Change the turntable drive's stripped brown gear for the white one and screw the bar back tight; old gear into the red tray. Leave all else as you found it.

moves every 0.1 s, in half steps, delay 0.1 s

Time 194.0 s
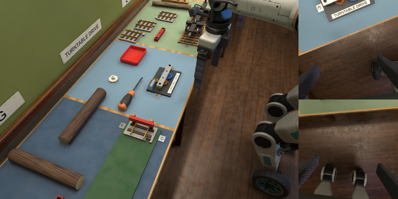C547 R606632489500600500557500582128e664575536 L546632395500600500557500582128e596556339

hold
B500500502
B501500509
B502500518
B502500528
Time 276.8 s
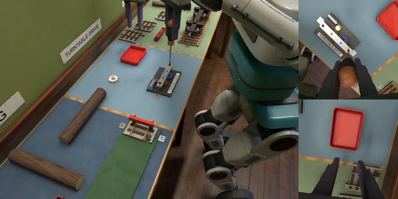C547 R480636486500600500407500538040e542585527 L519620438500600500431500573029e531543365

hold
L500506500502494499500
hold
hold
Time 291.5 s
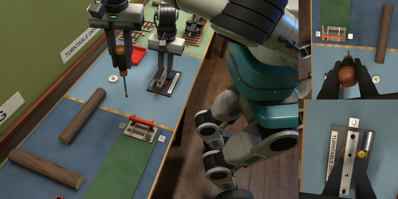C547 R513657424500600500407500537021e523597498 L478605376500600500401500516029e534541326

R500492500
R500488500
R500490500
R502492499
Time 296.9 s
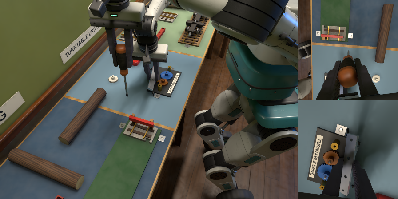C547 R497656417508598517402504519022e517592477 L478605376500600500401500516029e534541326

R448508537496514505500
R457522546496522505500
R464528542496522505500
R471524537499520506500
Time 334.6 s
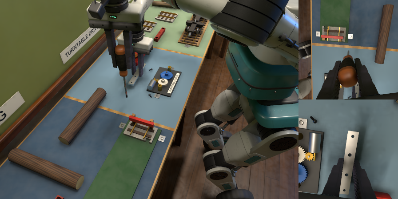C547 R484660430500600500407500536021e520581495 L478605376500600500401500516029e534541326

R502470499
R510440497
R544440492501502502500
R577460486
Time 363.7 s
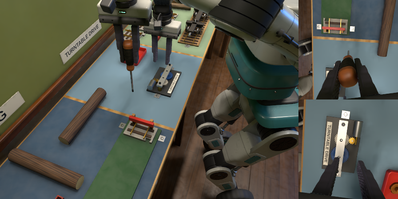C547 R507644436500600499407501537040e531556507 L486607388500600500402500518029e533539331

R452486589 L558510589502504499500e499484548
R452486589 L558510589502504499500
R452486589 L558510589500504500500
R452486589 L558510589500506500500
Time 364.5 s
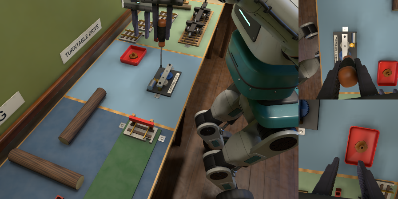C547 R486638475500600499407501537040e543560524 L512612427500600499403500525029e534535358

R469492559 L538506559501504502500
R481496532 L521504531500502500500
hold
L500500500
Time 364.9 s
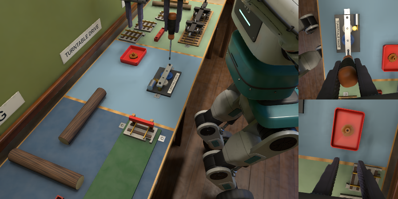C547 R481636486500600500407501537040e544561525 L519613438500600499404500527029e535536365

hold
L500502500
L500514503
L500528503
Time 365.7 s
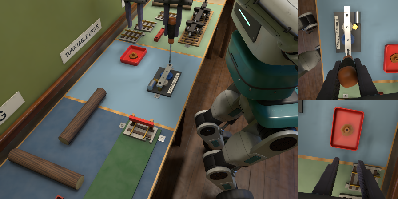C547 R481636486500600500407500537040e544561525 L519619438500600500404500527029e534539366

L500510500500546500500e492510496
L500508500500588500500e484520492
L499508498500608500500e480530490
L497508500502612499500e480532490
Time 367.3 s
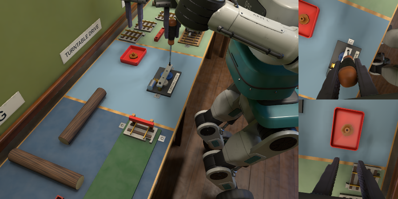C547 R481636486500600500407500537040e544561525 L519620438500600500600500490029e524558364

L500508500500612500500e494520499
L500508500500612500500e494520499
L499508498500614500500e494520499
L499508498500614500500e494520499
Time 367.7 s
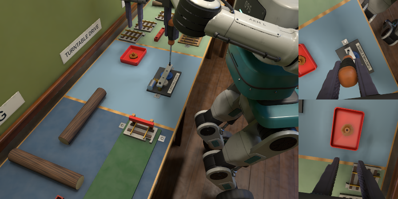C547 R481636486500600500407500537040e544561525 L519620438500600500559500420029e523561364

L499508498500612500500e496516501
L500508500501612502500e496516498
L499508498501612502500e495520496
L499508498500606500500e496516498
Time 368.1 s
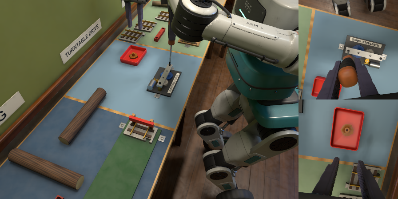C547 R481636486500600500407500537040e544561525 L519620438500600500480500402029e522564364

L497508500500566500500
L498508501500524500500
hold
hold
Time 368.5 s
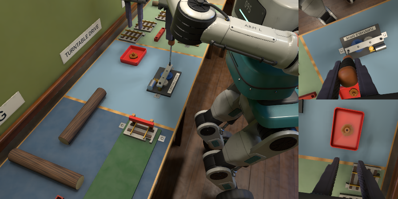C547 R481636486500600500407500537040e544561525 L519620438500600500443500418029e522565364

L499496498501498502500
L499486498501488502500
L500484500500450500500
L501492502500414500500
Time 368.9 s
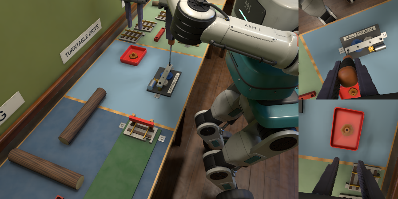C547 R481636486500600500407500537040e544561525 L519619438500600500451500413029e522564364

L501498502500396500500e504484499
L498500501500390500500
L497500500500386500500e504482499
L500500500500386500500
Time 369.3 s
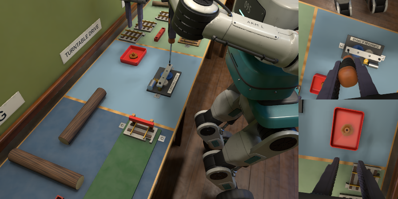C547 R481636486500600500407500537040e544561525 L519618438500600500527500404029e523560364

L500500500500388500500
L500500500502388499500e504482499
L498500501502386499500
L499500498500386500500
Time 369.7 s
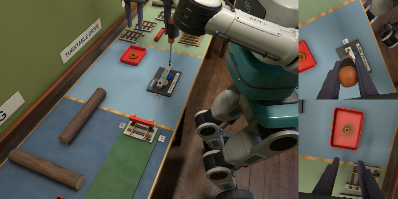C547 R481636486500600500407500537040e544561525 L518618438500600500590500457029e524557364

L500500500500386500500e508478501
L500500500499388498500
L500500500500388500500
L499500498500386500500e509476498
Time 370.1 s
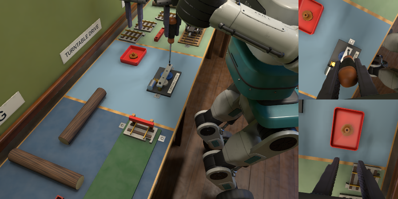C547 R481636486500600500407500537040e544561525 L518618438500600500592500540029e525553364

L499500498502386499500
L500498500502386499500e512474499
L502500499500388500500
L500500500500388500500
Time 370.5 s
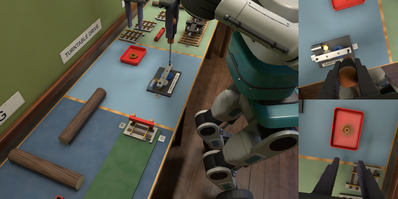C547 R481636486500600500407500537040e544561525 L518618438500600500529500596029e528547364

L500500500500386500500e515472503
L500500500500386500500
L502500499500388500500e519470505
L502502499502396499500
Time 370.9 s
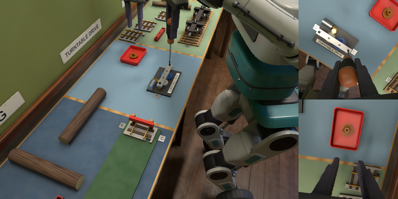C547 R481636486500600500407500537040e544561525 L518619438500600500447500585029e532541365

L500510500500434500500
L500518500500484500500
L500514500500544500500
L500508500500590500500e485524494
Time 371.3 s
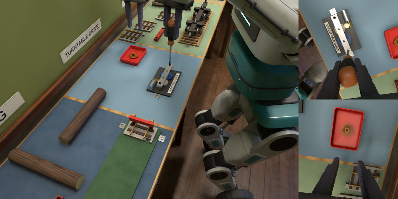C547 R481636486500600500407500537040e544561525 L518620438500600500422500563029e532541365

L499508498500612500500e482526493
L497508500500616500500e482528493
L497508500500616500500e482532496
L498508501500616500500e483532498
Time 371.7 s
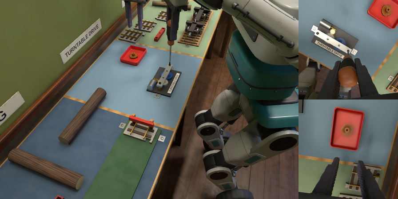C547 R481636486500600500407500537040e544561525 L518620438500600500492500600029e528547364

L500508500500616500500e486528498
L500508500500616500500e488528497
L500508500500616500500e489526498
L500508500500616500500
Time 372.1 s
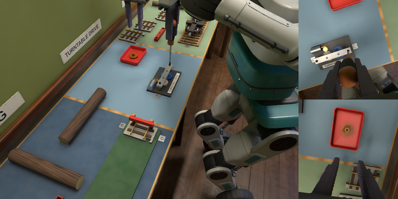C547 R481636486500600500407500537040e544561525 L518620438500600500570500572029e526552363

L500508500500616500500
L500508500500616500500
L500508500500616500500e493520500
L500508500500616500500e494516499
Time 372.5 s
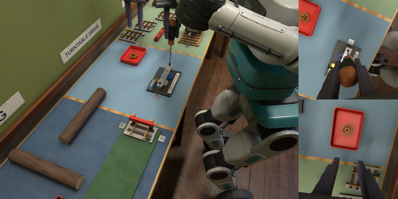C547 R481636486500600500407500537040e544561525 L519620438500600500600500494029e524557364

L500508500501614502500e493520500
L500508500501614502500e493522500
L500508500500616500500e494522499
L500508500500616500500e496520501
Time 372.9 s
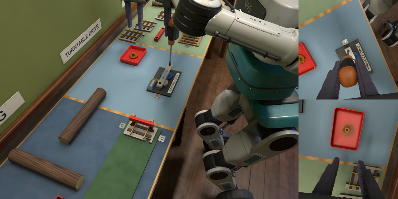C547 R481636486500600500407500537040e544561525 L519620438500600500561500421029e523560364

L500508500501616502500e494520499
L499508498501616502500e494518499
L499508498500616500500e496516501
L497508500500608500500e496518501
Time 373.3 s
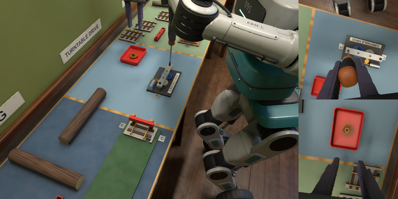C547 R481636486500600500407500537040e544561525 L519620438500600500480500402029e522563364

L500508500500568500500e497512500
L500508500500526500500
hold
hold
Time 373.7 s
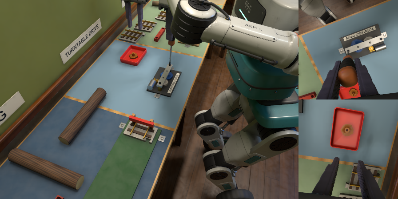C547 R481636486500600500407500537040e544561525 L519620438500600500443500418029e522564364

L499496498500498500500
L499486498500488500500
L500484500500452500500
L501492502500414500500
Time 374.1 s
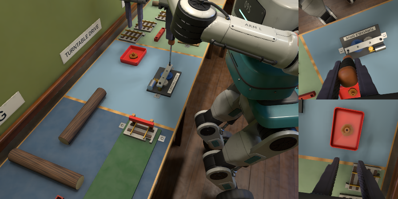C547 R481636486500600500407500537040e544561525 L519619438500600500451500413029e522563364

L498500501500396500500e503486498
L498502501500390500500
L500500500500388500500
L500500500500386500500e504484499
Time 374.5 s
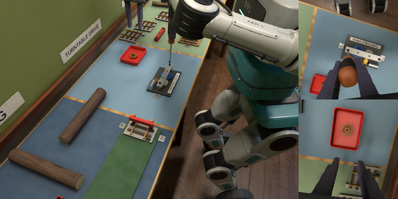C547 R481636486500600500407500537040e544561525 L519618438500600500527500404029e523561364

L500500500500386500500
L498498501500386500500e507478500
L500500500500388500500
L498500501500388500500
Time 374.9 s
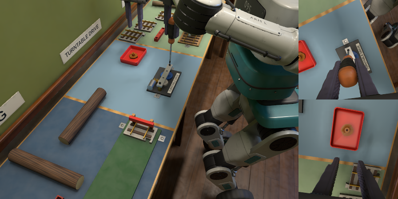C547 R481636486500600500407500537040e544561525 L518618438500600500590500457029e524556364

L500500500500386500500e507478500
L500500500500386500500
L500500500500388500500e510476497
L500500500502388499500
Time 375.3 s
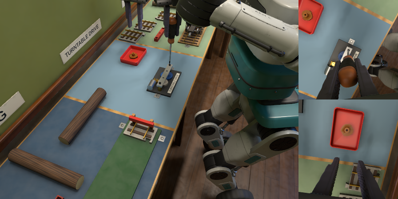C547 R481636486500600500407500537040e544561525 L519619438500600500592500540029e526552364

L499498498502386499500
R500498500 L499500498500386500500e511474502
L500500500500386500500
L500500500500388500500e516472505
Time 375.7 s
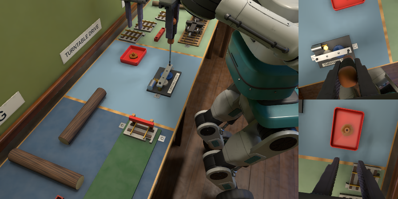C547 R481636486500600500407500537040e544561525 L518619438500600500529500596029e528547364

L500500500500388500500
L500500500500386500500
L500500500500386500500e518470504
L500502497502394499500
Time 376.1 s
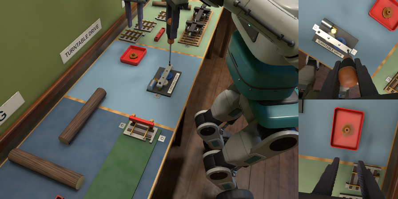C547 R481636486500600500407500537040e544561525 L518619438500600500447500585029e532541365

L500510497500434500500
L500518500500486500500
L501514502500544500500e492514499
L500508500500590500500e486522495
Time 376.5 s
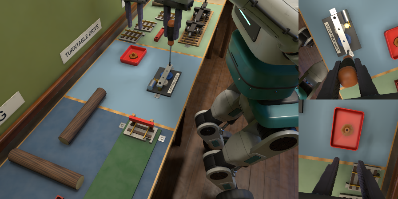C547 R481636486500600500407500537040e544561525 L518620438500600500422500563029e532540365

L498508501500612500500e482530493
L498508501500616500500e480532493
L500508500500616500500e481532495
L500508500500616500500e482532493
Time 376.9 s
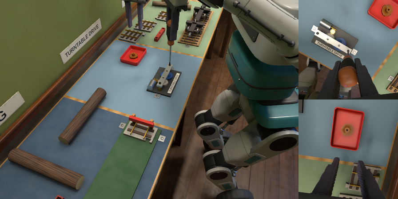C547 R481636486500600500407500537040e544561525 L518620438500600500491500600029e529546364

L500508500500616500500e485530497
L498508501500616500500e486528498
L500508500500616500500e486530498
L500508500500616500500e489528498
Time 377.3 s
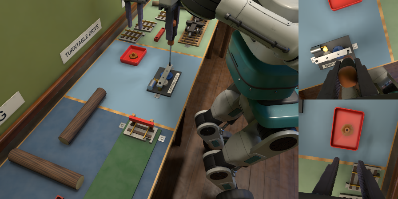C547 R481636486500600500407500537040e544561525 L518620438500600500570500572029e526551364

L500508500500616500500e489528498
L500508500500616500500e490526500
L500508500500616500500e492522499
L500508500500614500500e492524499
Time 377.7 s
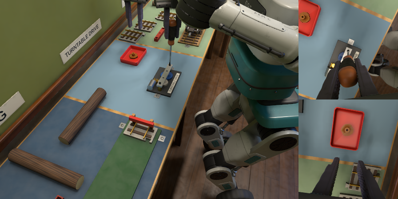C547 R481636486500600500407500537040e544561525 L519621438500600500600500494029e524556364

L500508500500614500500e492524499
L500508500500616500500e493522498
L500508500501616502500e494520499
L499508498501616502500e494518499
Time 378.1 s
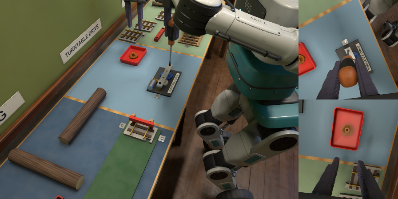C547 R481636486500600500407500537040e544561525 L519621438500600500561500421029e523560364

L499508498500616500500e494520499
L499508498500616500500e494520499
L499508498500616500500e494520499
L499508498500608500500e496518501
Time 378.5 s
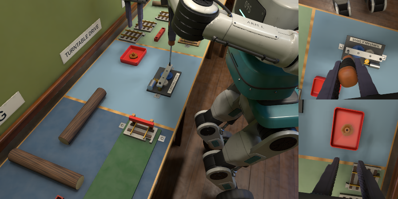C547 R481636486500600500407500537040e544561525 L519621438500600500480500402029e522563364

L500508500500568500500e497512500
L500508500500526500500
hold
hold
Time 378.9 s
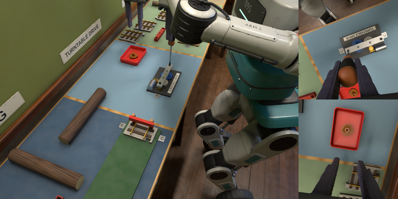C547 R481636486500600500407500537040e544561525 L519621438500600500443500418029e522564364

L500496500500498500500
L500486500500488500500
L500484500500452500500
L500492500500414500500
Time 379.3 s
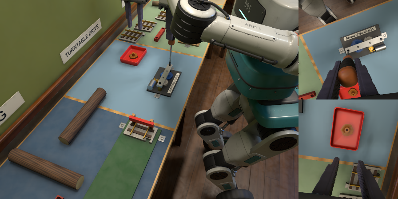C547 R481636486500600500407500537040e544561525 L519619438500600500451500413029e522563364

L500500500500396500500e504484499
L498500501500390500500
L498498501500388500500e504482499
R500500500 L500500500500386500500
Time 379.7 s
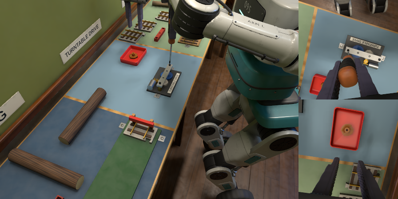C547 R481636486500600500407500537040e544561525 L519619438500600500527500404029e523560364

L500500500500386500500e506480498
L500502500500386500500
L500500503500386500500
L498500501500388500500e508478501
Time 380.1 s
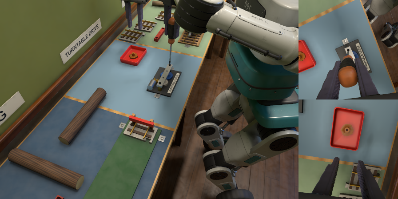C547 R481636486500600500407500537040e544561525 L519619438500600500591500458029e524556364

L500500500500388500500
L500500500502386499500
L500500500502386499500e509478498
L499500498500388500500
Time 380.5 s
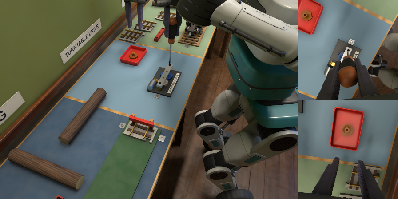C547 R481636486500600500407500537040e544561525 L519619439500600500591500541029e526551363

L498498501500388500500e512474503
L500500500500386500500
L499500498500386500500e514474502
L499500498502388499500
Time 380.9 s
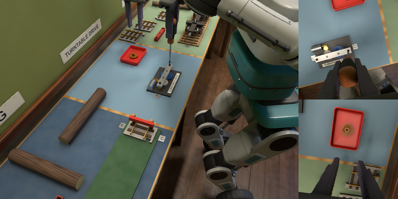C547 R481636486500600500407500537040e544561525 L518619438500600500529500596029e529546364

L500500500502388499500e515472503
L502500499500386500500
L502498499500386500500
L500502497500394500500e520474507
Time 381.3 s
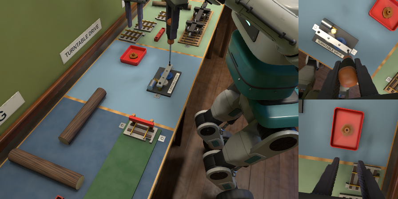C547 R481636486500600500407500537040e544561525 L518619438500600500447500585029e532540365

L499510498500434500500
L500518500500486500500
L501514502500544500500
L500508500500590500500e482524493
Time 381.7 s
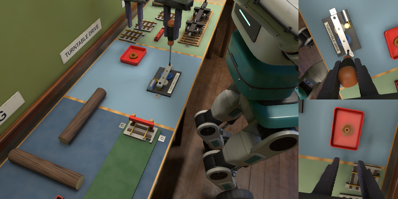C547 R481636486500600500407500537040e544561525 L518621438500600500422500563029e533539366

L498508501500612500500e480530493
L498508501500616500500e480532493
L498508501500616500500e480532493
L500508500500616500500e482530493
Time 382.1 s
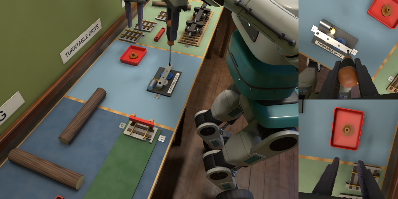C547 R481636486500600500407500537040e544561525 L518621438500600500492500600029e529545365

L500508500500616500500e484530495
L500508500500616500500e485530497
L500508500500616500500e486530498
L500508500500616500500e489526498
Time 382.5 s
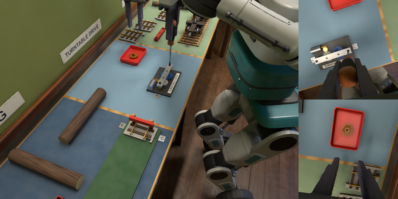C547 R481636486500600500407500537040e544561525 L519621439500600500570500572029e526551364

L500508500500614500500
L500508500500614500500
L500508500500616500500e490526500
L500508500500616500500e492522499
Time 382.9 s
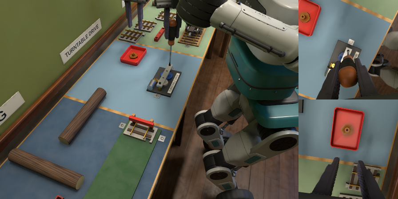C547 R481636486500600500407500537040e544561525 L519621439500600500600500495029e524556364

L500508500500616500500e493520498
L499508498500616500500e493522498
L499508498500616500500e493524498
L499508498500616500500e493522498
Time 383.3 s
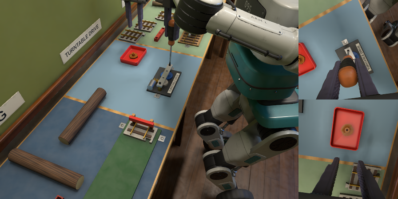C547 R481636486500600500407500537040e544561525 L519621438500600500561500421029e523560364

L499508498501616502500e493520498
L499508498501616502500e494518499
L499508498500616500500e496518501
L497508500500608500500e496518501
